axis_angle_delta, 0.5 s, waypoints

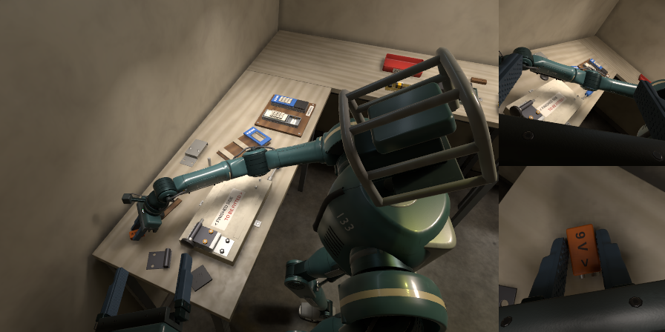R 712 -54 20, 56 29 -77, 47 -88 1, 29. L 461 228 425, 12 -99 -7, -93 -13 33, 110. Base. Camera 280 416 894, 8 -67 -74, -100 -10 -1

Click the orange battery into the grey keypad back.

right position: -0.1 0.0 1.3; gripper: 1.5
base: 0.0 0.0 0.0
